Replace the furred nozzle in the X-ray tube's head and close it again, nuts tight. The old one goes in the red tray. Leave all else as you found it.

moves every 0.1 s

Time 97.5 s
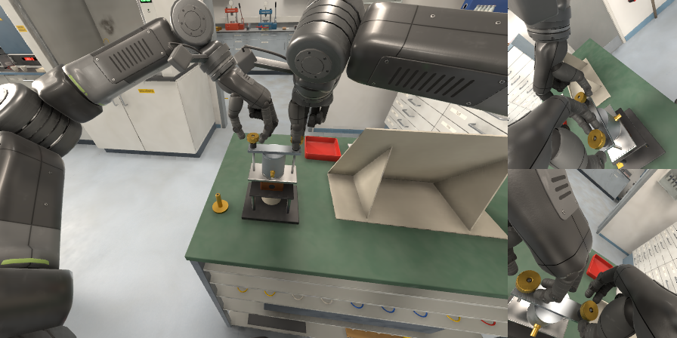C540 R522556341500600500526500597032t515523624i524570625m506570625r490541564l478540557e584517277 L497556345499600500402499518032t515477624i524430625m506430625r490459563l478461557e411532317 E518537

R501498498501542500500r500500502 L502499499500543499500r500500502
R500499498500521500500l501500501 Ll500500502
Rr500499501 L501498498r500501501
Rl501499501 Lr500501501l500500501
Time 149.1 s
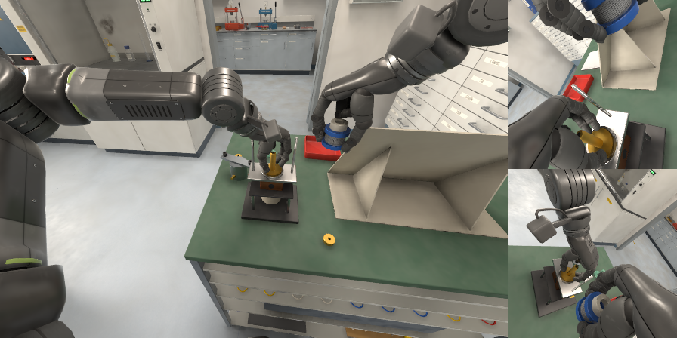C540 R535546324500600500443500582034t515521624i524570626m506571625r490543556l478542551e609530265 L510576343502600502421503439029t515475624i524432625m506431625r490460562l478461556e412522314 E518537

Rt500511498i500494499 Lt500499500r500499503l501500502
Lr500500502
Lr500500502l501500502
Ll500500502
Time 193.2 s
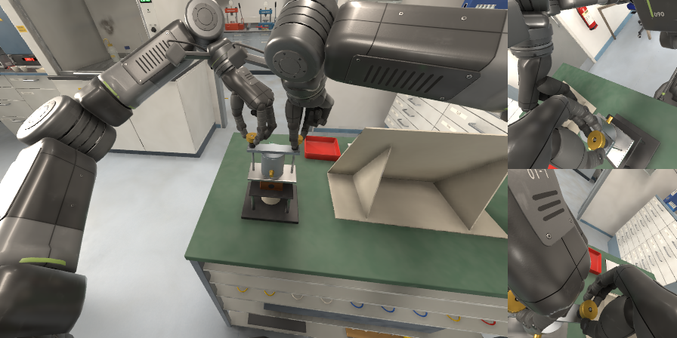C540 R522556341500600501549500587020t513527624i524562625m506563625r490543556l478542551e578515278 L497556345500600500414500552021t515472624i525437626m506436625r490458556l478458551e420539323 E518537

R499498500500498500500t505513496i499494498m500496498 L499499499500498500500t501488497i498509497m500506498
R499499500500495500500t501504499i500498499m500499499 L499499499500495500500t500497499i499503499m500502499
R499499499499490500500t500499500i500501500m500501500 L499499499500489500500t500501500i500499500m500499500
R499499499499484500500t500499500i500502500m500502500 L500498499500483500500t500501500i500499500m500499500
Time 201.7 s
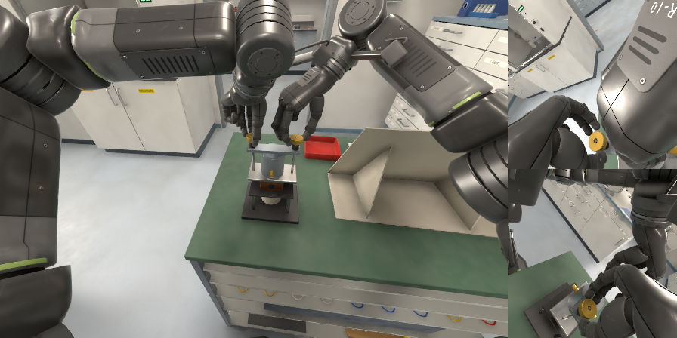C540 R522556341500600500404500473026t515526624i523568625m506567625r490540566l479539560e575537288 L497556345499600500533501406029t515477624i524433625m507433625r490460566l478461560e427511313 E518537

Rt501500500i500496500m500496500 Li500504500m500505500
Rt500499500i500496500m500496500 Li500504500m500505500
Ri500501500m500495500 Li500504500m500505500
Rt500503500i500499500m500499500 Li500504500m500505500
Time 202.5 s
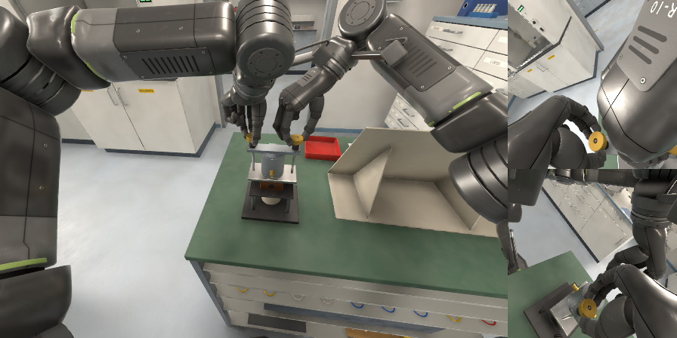C540 R522556341500600500403500474021t515528624i523565625m506563624r490540563l479539557e575537288 L497556345499600500533500406021t515475624i524438625m506440625r490460564l479461558e427511313 E518537

R501498498500528499500m500495498r500500497l501501497 L501499499500529500500t501483496r500500497l501499497
R501498498500547500500r500500497e546501483 L501499499500549500500t501487497i499506498m500507497r500500497l501500498e458520496
R500498498500557500500t502511497r500500497l500500498 L501499498500559500500t501488498i499506499m500506498l500500498
R500498498501559501500t503513496i499493498m500494498r500500497l500500498 L501499498500561500500t501486497r500500497l500500498
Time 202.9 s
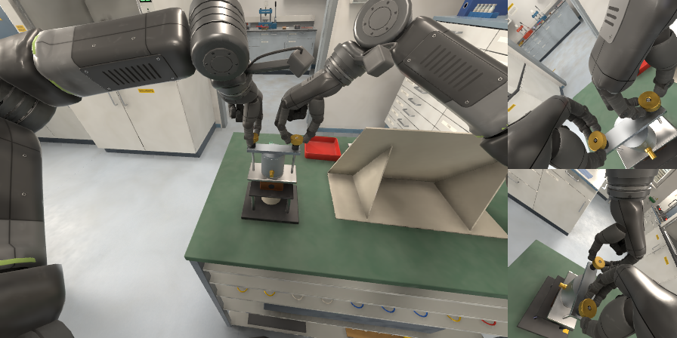C540 R522556341501600500406501534021t513528624i524565625m506563624r490540560l479539554e589538282 L497556345499600500471500404021t515474624i524437625m506440625r490460560l479460555e414518312 E518537

R500498498501557501500t503515496i499492498l500500498 L501499498500560499500t500485496i499508498m500508497l500500498
R500498498501557501500t504516495m500494498r500501498l500501498e515472482 L500499498500560499500t500484496i499510497m500509496r500499497l500499498e476530499
R499498498500556501500 L500499498500559499500l500499498
R499498498500556500500l500501499 L500499498500559500500l500499498e503530512
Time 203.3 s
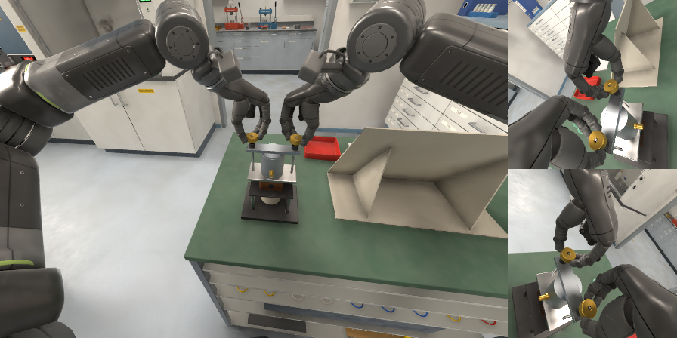C540 R522556341500600499453501588020t513528624i524564625m506562624r491541557l479540552e596528275 L497556345499600501412500452020t515473624i524437625m506439625r490459557l479459552e404529312 E518537

R499498498500558500500r499501499l500501499 L500499498499560500500r499499499
R498498499501559500500e467465502 L499499498499561500500
R498498499501559500500 L499499498499562500500
R498498500501554499500t505516496r500502499 L498499498499557500500r500499499l500499499
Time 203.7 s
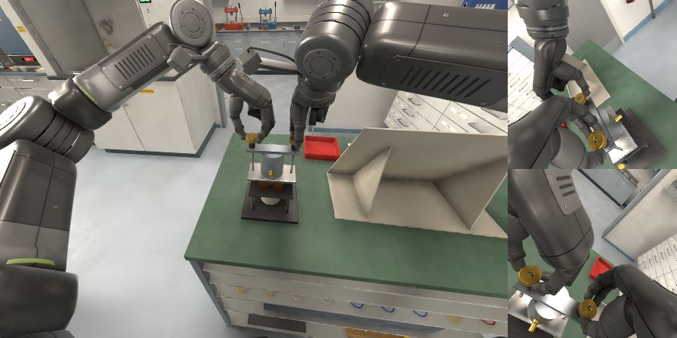C540 R522556341499600500518500598020t513528624i524564625m506562624r490541557l478541551e586516275 L497556345499600501402499520020t515473624i524437626m506439626r490458557l478459552e412538319 E518537

R498498500500536499500 L498499499499538500500
R498497500500516499500 L498499499500517500500
hold
R498498500
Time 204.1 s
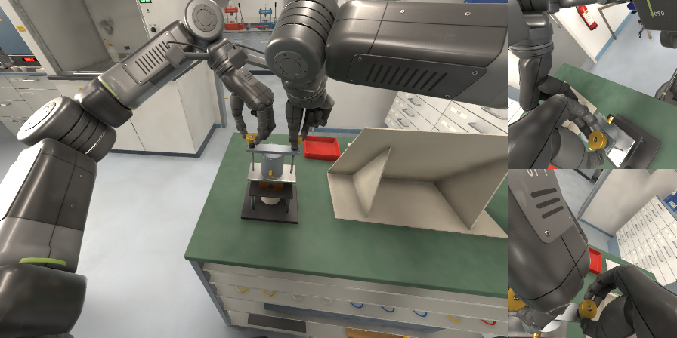C540 R522556341500600500548500587020t513528624i524564625m506562624r490543556l478541551e578513277 L497556345501600501415500552020t515473624i524437626m506439626r490458556l478458551e420540323 E518537

Rm500495498 Lt500486496r500499500
R498498500500499500500t503508498i499497499m500498499 L498499499499498501500t500493498i499505498m500505498
R498498500500497500500t500499500i500501500m500501500 L498499499500496501500t500501500i500499500m500500501r500501500
R498498500500493500500 L498499499500492501500m500499500r500501500
R498498500500487500500t500499500i500502500m500501500 L498499499500487501500t500502500i500499500m500499499
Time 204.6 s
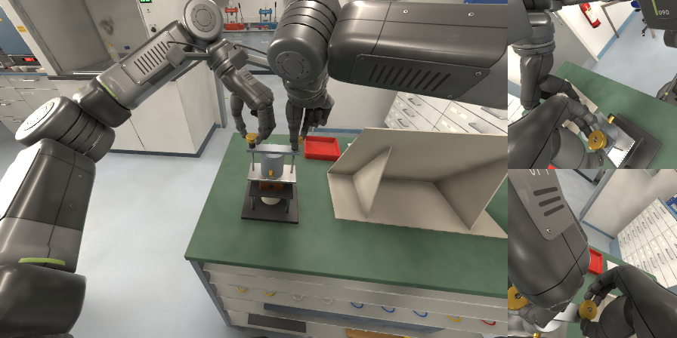C540 R522556341500600501545500589024t512526624i524565625m506564625r490543556l478541551e579514277 L498556345500600501412500548023t515474624i525435626m506437627r490458556l478458551e419539322 E518537

R499499499499475500500t501499500i500502500m500502500e520507495 L498499499500474501500t500502500i500499500m500499499e480496491
R500499499499461500500t501497500i500504500m500503500 L499499499500458501500t500504500i500497500m500498499
R501499498500450500500i500502500m500503500 L500499499500447500500i499495499m500494499r500501502l500501501
R501499498500446500500 L501499499500442500500t500501500i498496499m500494499r500501506l501502505e471485481
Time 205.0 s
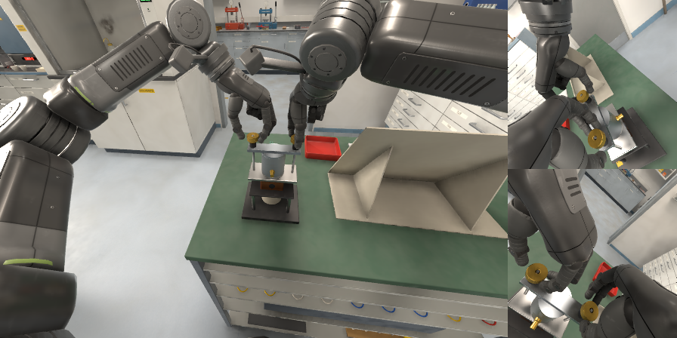C540 R522556341500600499501501600029t513523624i524568625m506567625r490543556l478541551e589519275 L497556345499600500400499503031t515477624i525431626m506432626r490458556l478458551e410537318 E518537

R502499499500445500500t501500500i500501500m500502500r500498504l500500503 L501499498500441500500r500501505l500502504
R502499499500445501500m500502500r500499503l500499503 L501499498501443500500i500500501m500499500l501501506
R502499499501444501500t502500500i500502500r500498507l501498506e506531510 L501499498501442500500i500501500m500501500r500500502
R501499499501445501500m500501500l500499503 L502498499500443499500r500500502l501501504
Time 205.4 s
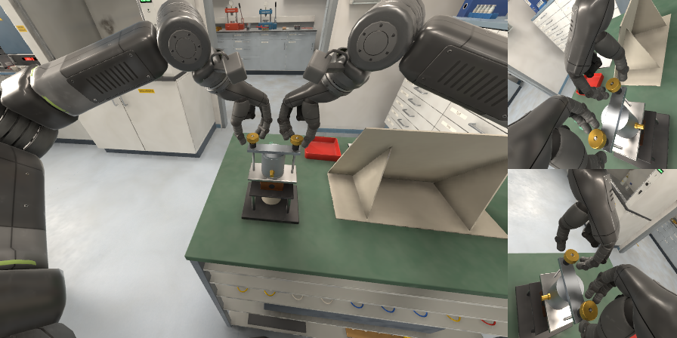C540 R522556341500600499434501575031t514523624i524569625m506569625r490541560l478540555e596531276 L497556345499600500426499432034t515477624i524429626m506428625r490459562l479460557e405530313 E518537

R501499499501445500500t501500500r500500504l500500503 L502498499500442499500r500500502l500500502e526470502
R501500499500445500500r500500502l500500502 L501499499500442500500r500500502l500500501
R501499499500444500500r500500502 L500498498501442500500r500500502
R500499499500444500500 L501499498501442500500r500500502e548468502
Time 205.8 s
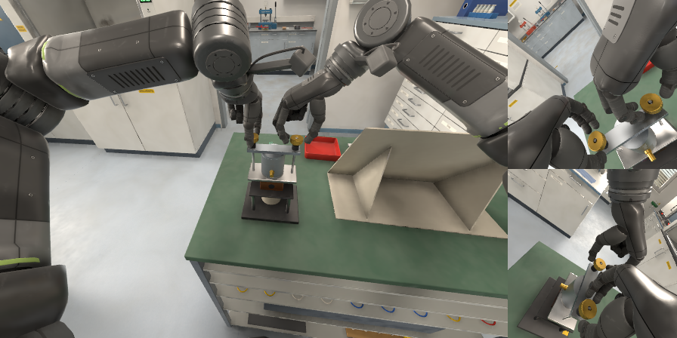C540 R522556341500600499401500511032t515523624i524570625m506570625r490541565l478540558e586538284 L497556345500600500494500400033t515477624i523430625m506429625r490459564l479461559e417519314 E518537

R499499498501458500500r500500501l500500501 L501499498500456501500e540470497
R499499498501477500500 L500498498500475501500
L500498498
hold
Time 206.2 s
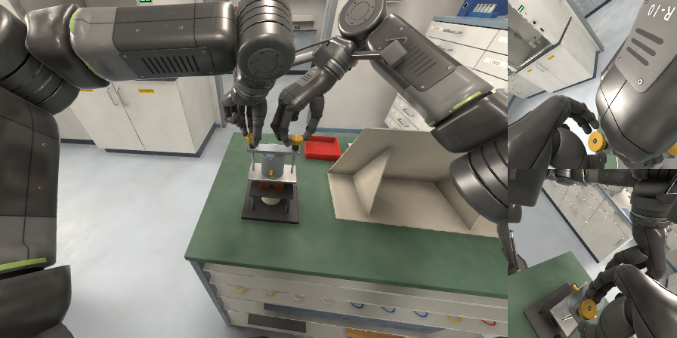C540 R522556341500600500404500473032t515523624i524570625m506570625r490541566l478540559e575537288 L497556345500600501533501406033t515477624i523430625m506429625r490459566l479461559e427511313 E518537

hold
R501499499
hold
L501499498
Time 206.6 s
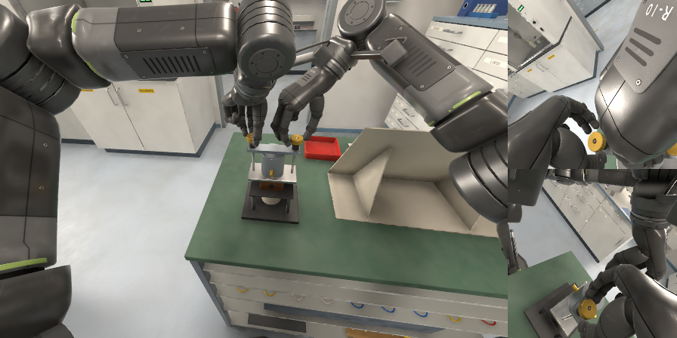C540 R522556341500600500404500473032t515523624i524570625m506570625r490541566l478540559e575537288 L497556345500600500534500406033t515477624i523430625m506429625r490459566l479461559e427511313 E518537

L502499498
hold
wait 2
Rt500503500i500498500m500498500 Lt500497500i500502500m500503500
Rt500504500i500497500m500496500 Lt500495500i500504500m500505500
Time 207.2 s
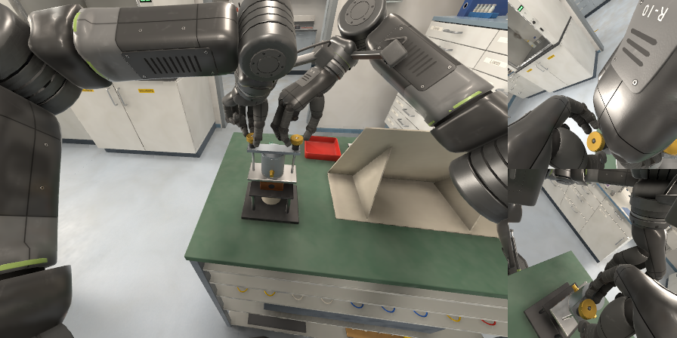C540 R522556341500600500404500474031t515523624i524570625m506569625r490541566l478540559e575537288 L498556345500600500533500406032t515477624i523430625m506430625r490459566l479461559e427511313 E518537

Rt500504500i500497500
Rt500504500i500497500m500496500 Lt500501500i500504500m500505500
Rt500499500i500497500m500496500 Li500504500m500505500
Ri500496500m500496500 Li500504500m500505500
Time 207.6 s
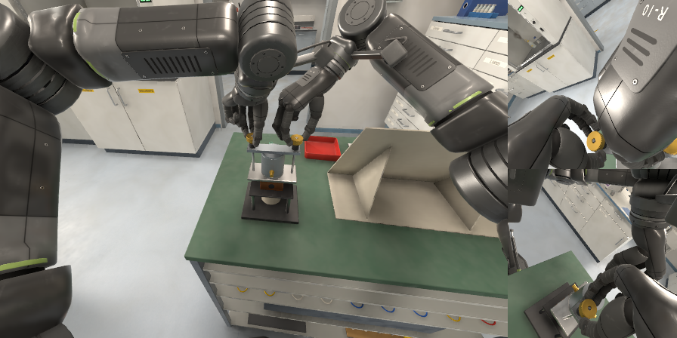C540 R522556341500600500404500474024t515526624i524566625m506565625r490541566l478540559e575537288 L498556345499600500533500406026t515476624i523435625m506435625r490459566l479461559e427511313 E518537

Rt500501500i500501500m500501500 Li500504500m501500500
Rt501508499i499499500m500498499l501500500 Lt500499500i500499500m500501499
Rt501514497i499496499m500496498r500500497l501500498 Lt501492498i500502499m500504498
Rt502518495i499493498m500493497 Lt501486497i499505498m500507497r500500497l500500497
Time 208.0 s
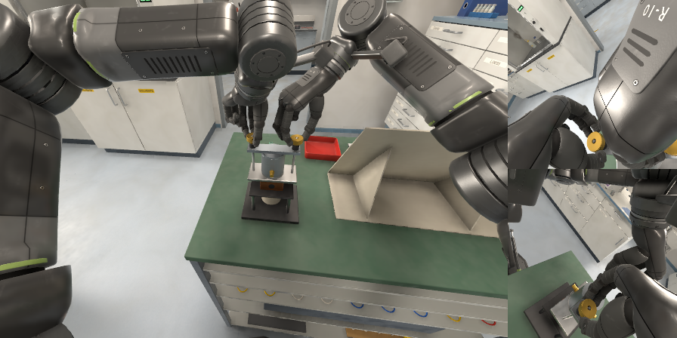C540 R522556341500600500404500474022t515528624i523566625m506564625r490541565l479540559e575537288 L498556345499600500533500406024t515475624i524436625m506436625r490459566l479461559e427511313 E518537

R500499498500505500500t501516495r500500497l501500497 L500499498500505500500t501485496i499507498m500508497l501500497
R500499498500524500500t501516496i499491498m500492498r500500497 L500498498500525500500t501486497r500500497
R500499498500543500500i499492498l500500498e544501483 L500498498500546500500m499508497r500500497l501499498e460518496
R500499498500555500500t502516495r500500497l500500498 L500498498500558500500l500500498
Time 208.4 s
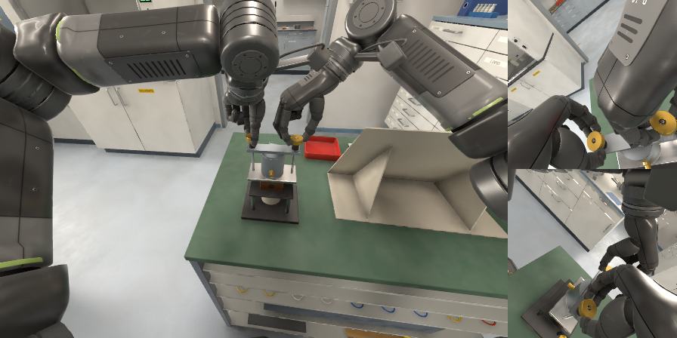C540 R522556341501600500400501501021t514528624i524565625m506563625r490540561l479540555e583538285 L497556344499600500505500400021t516473624i523437625m506437625r490459562l479460556e420514313 E518537

R500499498501559500500t503517495l500500498 L500498498500561500500t500486496i499507498m500508497r500500497l500500498
R500499499501558501500m499493497r500501497l500501498 L500499499500561499500t499485496i499508498m500509497r500500497l500500498e464533497
R500499499501557501500 L499499499500560499500l500499498
R500499498500556501500 L499498499500559499500r500499497l500499498
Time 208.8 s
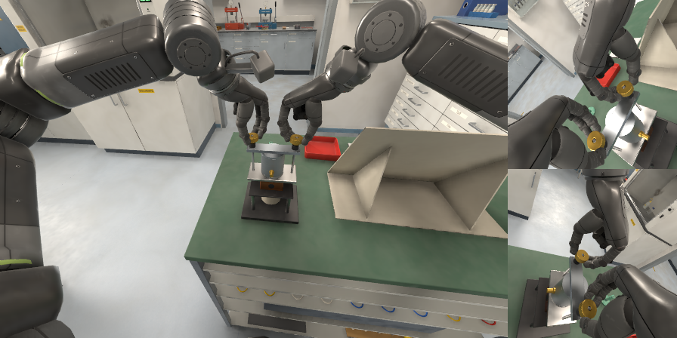C540 R522556341501600500428500570020t514528624i524565625m506563625r490541558l479540553e596531276 L497556344499600500432499427021t516473624i524437625m506437625r490460559l479460553e405526312 E518537

R499499499500557501500r499501498l500501498e492464490 L499499499500559500500l500499498e500532512
R499499499500557501500 L500499499499559500500
R499499499500559500500 L499499499499561500500t498486496r499499499l500499499
R499499500500559500500e457470507 L499499500499561500500
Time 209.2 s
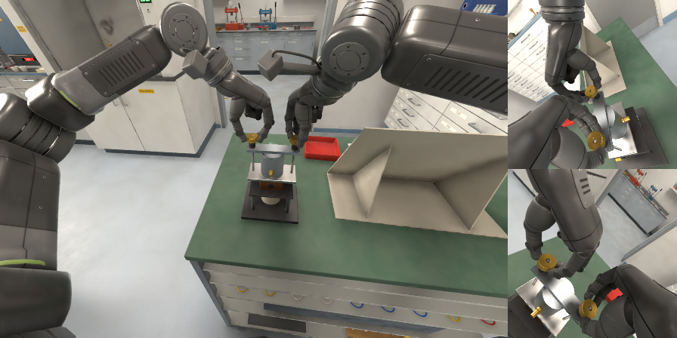C540 R522556341500600500496500600020t514528624i524565625m506563625r490542556l478541551e590519274 L497556345499600501400499497021t516472624i524437625m506437625r490459556l478459551e408537317 E518537

R499499500500557499500 L499499500499559499500
R499499500500540499500 L500499499499542499500
R499499500
R499499500500505500500 L500499499500505501500
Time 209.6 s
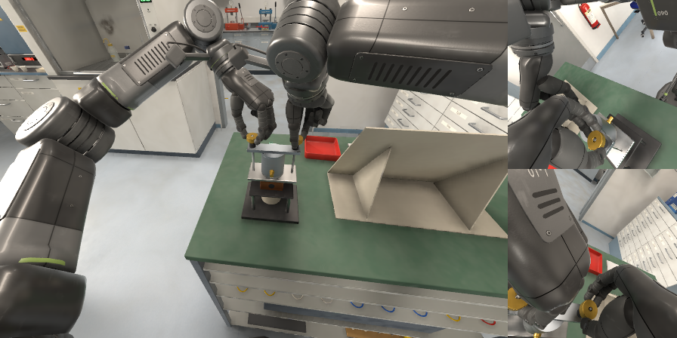C540 R522556341500600500548500588020t513528624i524564625m505563625r490542556l478541551e578512277 L498556344501600500414501551021t516472624i524436625m506437625r490458556l478458551e420540322 E518537

Rt506518495i499494498r500501499
hold
Rt503510498i499497499m500496499r500501500 Lt499492498i499505499m500505498r500499500
R499499500499498500500t500501500i500499500m500499500r500499500 L499499500500497500500t500499500i500501500m500501500r500500499
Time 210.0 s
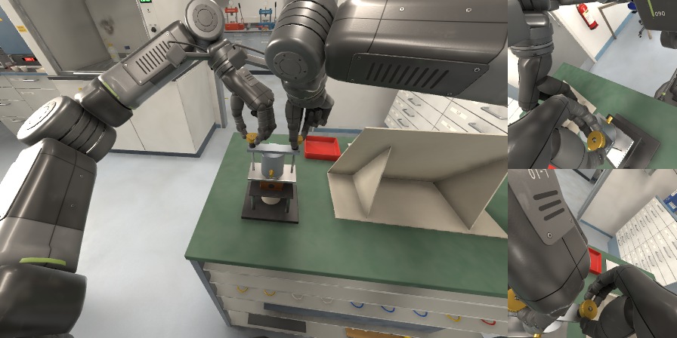C540 R522556341500600501548499588020t514528624i524564625m505563625r490543556l478541551e577512277 L498556345500600500414500551021t516472624i524437625m506437625r490458556l478458551e420539323 E518537

R499499500499494500500t499499500i500501500m500501500 L499499500500493500500t500501500i500499500m500499500r500501500
R499499500499488500500t500499500i500502500m500502500 L499499500500488500500t500501500i500498500m500499500r500501500e490496496
R500499499500478500500t500499500i500503500m500503500e520506495 L500499499500478501500t500502500i500498500m500498500
R500499498500463500500t500498500i500503500m500503500 L500499499500462501500t500503500i500498500r500499500
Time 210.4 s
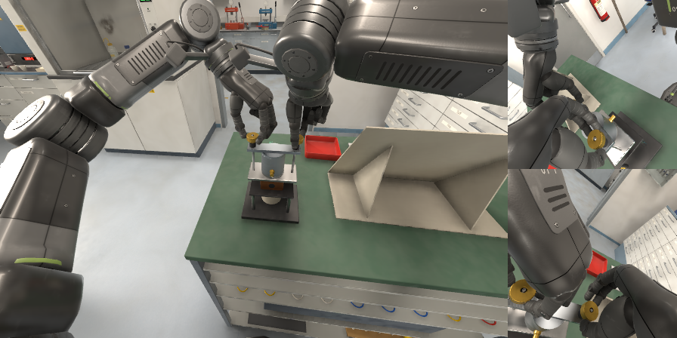C540 R522556341500600500534500594026t513525625i524566625m505565625r490542556l478541551e581513276 L498556344500600500407500537026t516474624i524433626m506434626r490459556l478458551e416538321 E518537

R501499498500452500500t500497499m500503499 L500498498501449500500i499498499m500497499
R502500498500446500500m500502500e536529496 L501499497501443500500t500501500i499498499
R502499498500445501500i500501500m500503500r500499502l500499501 L501498498501442499500m500499500
R501498499500445501500t501500500i500502500r500499504l500499504 L502498498500443499500i500498500m500499500r500500501l500500501
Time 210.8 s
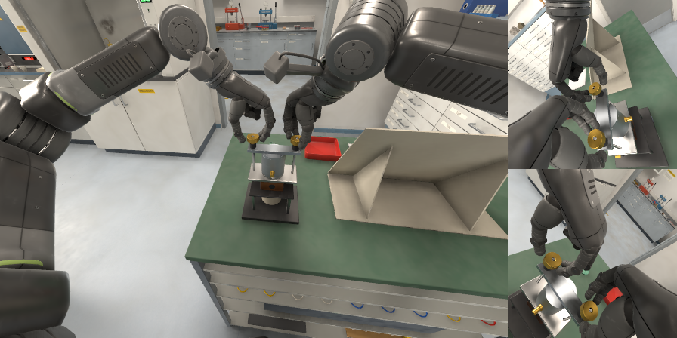C540 R522556341501600500468500595031t513522624i524568625m505568625r490541556l478541551e594523274 L497556345499600501405499468030t516476624i523431625m506431625r490458556l478458551e406534315 E518537

R501499499500445501500t502501500m501502500r500499507l500499503 L501499499500443499500i500499500m500498500r500500503l500502504e502477493
R501499500500445500500t502501501l501499505 L501499499500442500500r500501503l500501503
R501499499500445500500r500499503 L501499499500442500500t499501500r500502507l501502505
R501499499500444500500r500500502l500500503 L501498498500441500500r500501505l500500503e534467503
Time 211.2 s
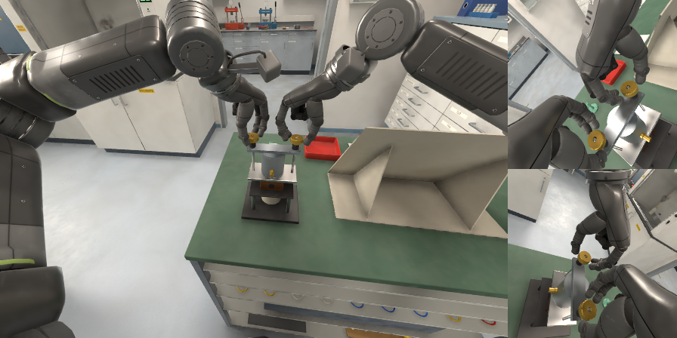C540 R522556341501600500418501558032t514523624i524570625m506570625r490540563l478540556e593535279 L497556345499600500445499416032t516476624i523430625m506429625r490459559l478460554e409524313 E518537

R501500498500445500500i500501501r500500502l500500502 L501498499500443500500l500500503
R500499498501444500500r500500502l500500502 L501498499501442500500r500500502l500500502
R500499498501454501500r500500502e455495516 L501499498501452500500r500500502e542477502
R500499499500473500500 L500499498500472501500r500500502
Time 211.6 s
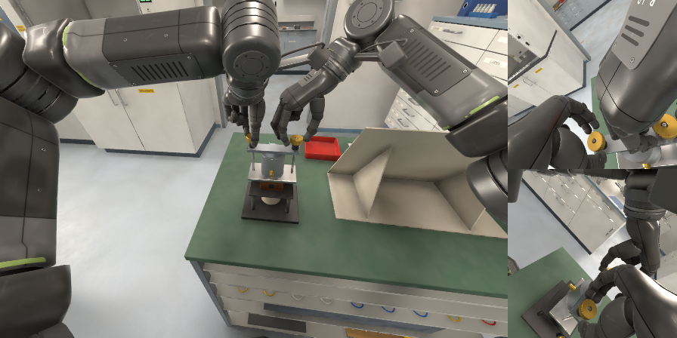C540 R522556341500600500402500481033t515523625i524571626m506570625r490540565l478540559e578538287 L497556344500600500525500403033t515477624i523430625m506429625r490460565l478460558e425514314 E518537

L500498498l501500501
L501499498500498500500
L501499498
L501499499500500500500l500501501
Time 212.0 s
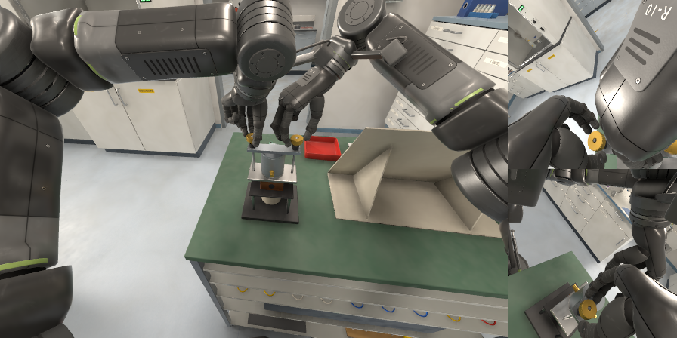C540 R522556341500600500404500473033t515523625i524571626m506570625r490540566l478540559e575536288 L497556344500600501534501406033t515477624i523430625m506429625r490459566l479460559e427512314 E518537

Rt500503500i500496500m500499501 Lt500498500i500501500m500502500
Rt500506500i500494500m500496501 Lt500496500i500504500m500505500
R500499498i500493500m500495500 Lt500496500m500505500
Rt500506500i500493500m500494500 Lt500499500i500504500m500505500
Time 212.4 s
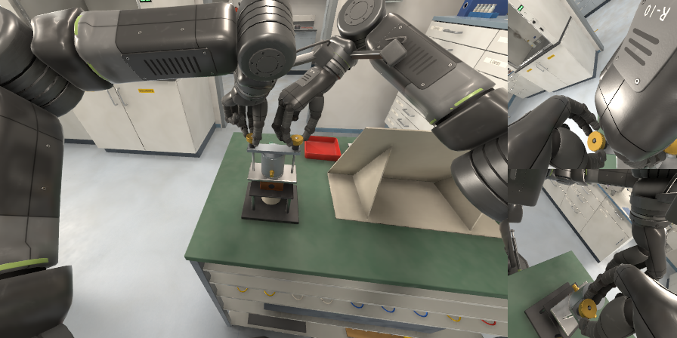C540 R522556341501600500404500473025t515526625i524566626m506567626r490540566l478540559e575536288 L497556344500600500534500406027t515475624i523433625m506433625r490460566l478461560e427512314 E518537

Rt500501500i500498500m500494500 Lt500501500i500504500m500505500
Ri500499499m500495500 Li500504500m500505500
Rt501507498i499494498m500498498 Lt500501500i500504500m500500499
Rt502514497i499491498m500497498r500501498l501500498 Li500504500m500499499
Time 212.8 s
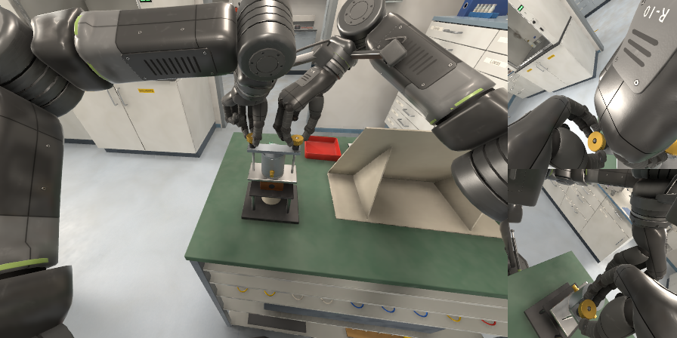C540 R522556341501600500404500473023t514526625i524564626m506563626r490540566l478540559e575536288 L497556345500600500533500406024t515476624i524437625m506437626r490460566l478461560e427512314 E518537

Rt502516496i499490498m500496498r500500497 Lt500494499i500501499m500504498l500500499
Rm500495498r500500497l501500497 Lt501488497i499503498m500507498r500500497l501500497
R501499498500502501500r500500497 L501499498500503500500t501492499i499502499m500506499
R501499498501520500500t502515496r500500497l500500498 L501499498500521500500t501491498i499504499r500500497l501499497
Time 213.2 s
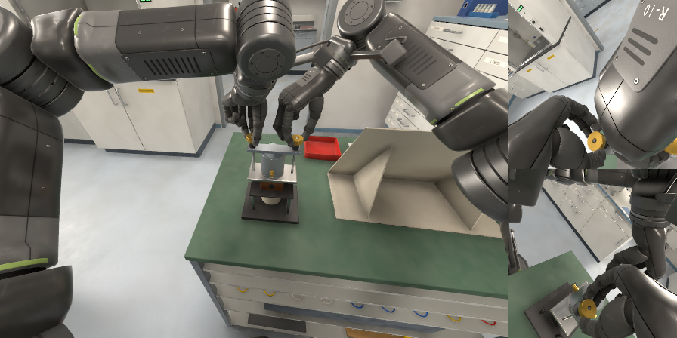C540 R522556341500600500403500474021t514527625i525564626m507563625r490540563l479540556e575536287 L497556344500600500532500405022t515474624i523437625m506437625r490460564l479461558e427512314 E518537

R501499499501540500500t502516496r500500497l500500498 L501499498500542500500t500490498m500506498r500500497l501499497e464515496
R501499498501554500500i498490497r500500497l500501498 L500499498500556500500t500489498i500505499m500507498r500500497
R501499498500558501500t503517495m499495498r500501497l500501498 L500499498500561500500r500500497l500500498
R500499499500558501500l500501498e532481477 L500499499500561500500t500488497i499506498m500508497r500500497l500500498
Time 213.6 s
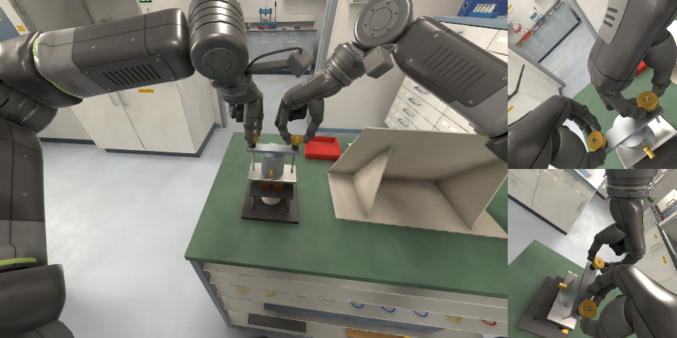C540 R522556341501600500406501535020t513528625i525563626m506563625r490540559l479541554e591536281 L497556344499600500469500405021t516473624i524437625m506437626r490460560l479460554e412520313 E518537

R500499499500557501500t505519494i497489496m500493497r500501498l500501498 L500500499500560500500t500486496i499508498m499510496l500500498
R499499499500556500500l500501498 L500499499500558499500t500485496r500499497l500499498
R499499499500556501500r500501498e494465489 L500499499499558499500e497531509
R499499499500557500500 L499499499499560499500l500499499
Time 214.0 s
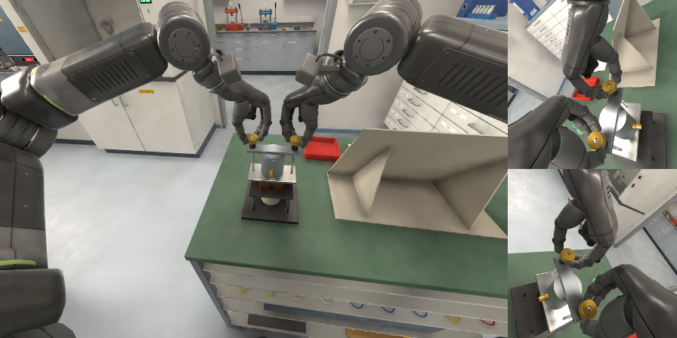C540 R522556342501600500455501589020t513527624i524563626m507562625r490541557l478542551e595525275 L497556345499600500411499454021t516473624i524437625m506438625r490459557l479460552e405532314 E518537

R499499499500559500500 L499500499499561500500t499486496i498508497r499499499l500499499
R499499499500560500500m499494498r499502499 L499499499500562500500
R499499499500559500500e453473507 L499500499499561500500
R499499499501544500500 L499499499499546500500r500498499
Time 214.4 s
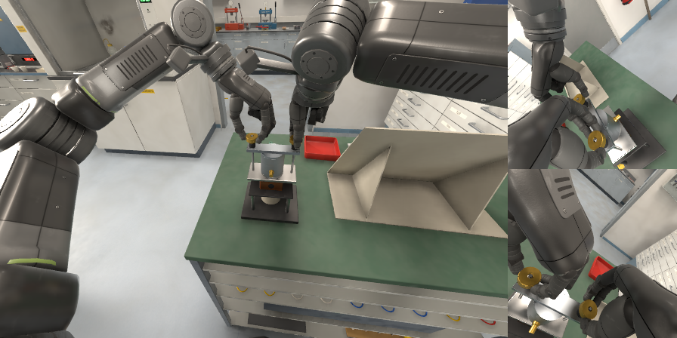C540 R522556341499600500530500595020t513527624i524563626m506562625r490543556l478542551e582513275 L497556345499600501405499532020t516472624i524436625m505438625r490458556l478459551e415539321 E518537

R499499500500523499500 L499499500499524500500
hold
hold
R499499500500498500500t506518495i498491497m500495498 L499499500500498501500t498488497i499508498m500509496
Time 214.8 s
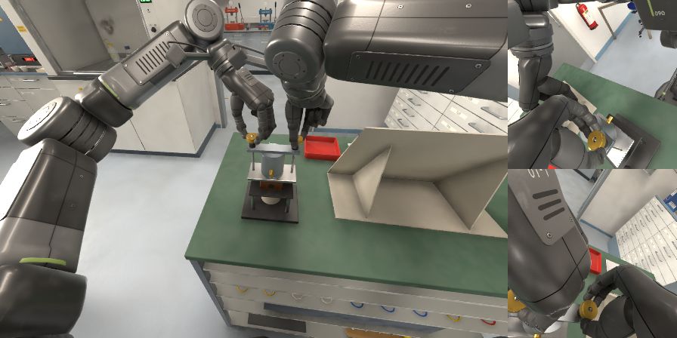C540 R522556342500600500549499587020t513527624i524562625m506562625r490543556l478542551e577511276 L498556345500600501414500552020t516472624i524436625m505438626r490457556l478459551e420540323 E518537

R499499500500496500500t503508498i499496499m500498499 L499499500500495501500t499495498i500504499m500504498
R499499499499491500500t500499500i500501500m500501500 L499499499500490501500t500501500i500499500m500499500
R499499499499484500500 L499499499499483500500
R499499499499469500500t500499500i500502500m500502500 L499499499499467500500t500502500i499498500m500499500e475495489
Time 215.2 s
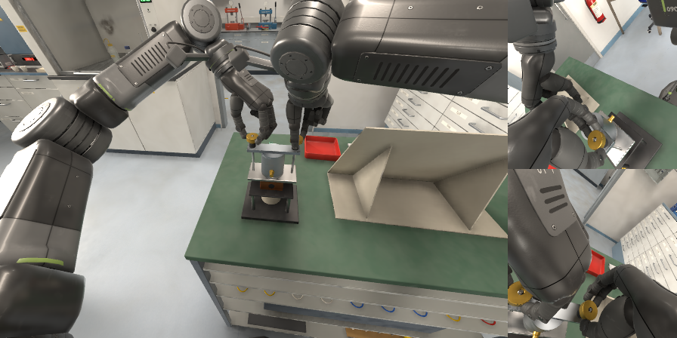C540 R522556342501600500538499592024t512525625i524564626m505564625r490543556l478542551e580512276 L498556345500600501409500541024t516474624i524434625m506436626r490457556l478459551e417540322 E518537

R500499499499455501500t500499500i500502500m500502500 L500499499500453501500t500502500i500498500m500499500
R501499498500447501500t500497500i500504500m500504500e538526495 L500499498500444501500t500504500i500497500m500497500
R502499498500445501500t501497500i500506500m500505500r500498504l501498502 L501499498500442500500t500502500m500497499
R501499498500445500500t502498500l501497503 L501499498500442499500
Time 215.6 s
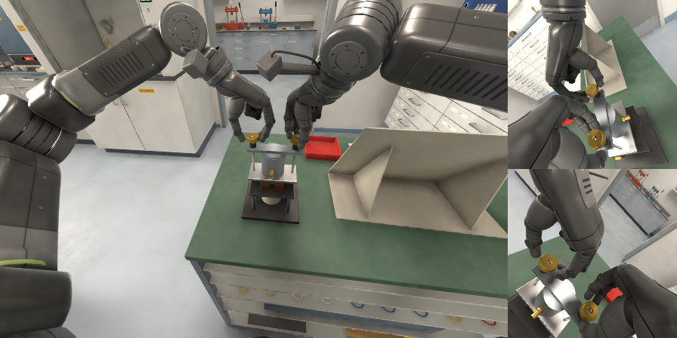C540 R522556341501600500476500597031t513522625i524568626m505568625r490543556l478541551e593520274 L497556345499600500403499476030t516477624i524431625m506433626r490457556l478459551e406535315 E518537

R501499499500444500500t502501500m501502500r500498507l501498506 L501499498501442499500m500497500r500501502l500501502e496476490
R501499499500445501500r500500504 L501498499500442500500r500502506l501502505
R502499499500445501500r500500502l500500503 L501498498500442500500i500499500r500502504l500501504
R501500499500444501500r500500502l500500502 L502499499500442500500m501499500r500503504
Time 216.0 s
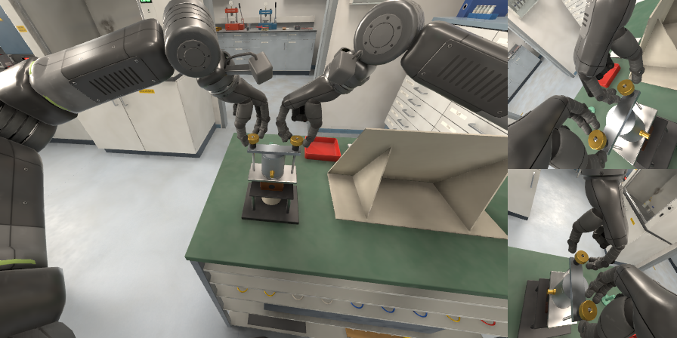C540 R522556341500600499418501557032t514523625i524571626m506570625r490541563l479539557e595534278 L497557345499600500447499416032t516477624i524430625m506430626r490459560l478460555e408526313 E518537

R500499499501444500500r500500502l500500502 L502499499501442500500r500502504l500500502e539470505
R500499499501444500500r500500502 L501499499500442500500
R500499498500448500500r500500502e450497520 L500498498500445500500e546466499
R500499498500465500500 L500498498500463501500r500500502l500500502
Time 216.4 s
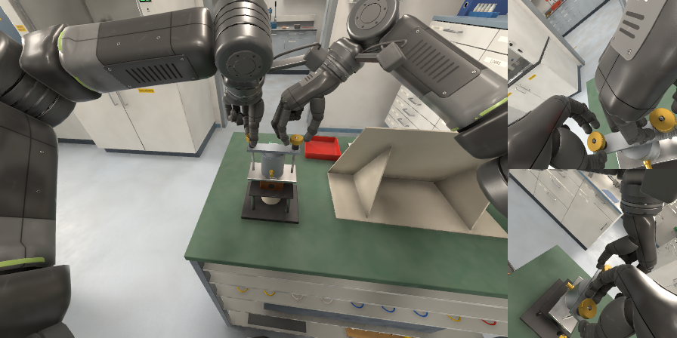C540 R522556341500600500401500487032t515523625i524571626m506570625r490541565l478539559e580537286 L497556345500600500519500402032t516477624i524430625m507429626r490461564l478460557e423515314 E518537

R500498498500484500500r500499501 L500498498501483501500
R501499498 Lr500499501
Lr500499501l501500501
hold
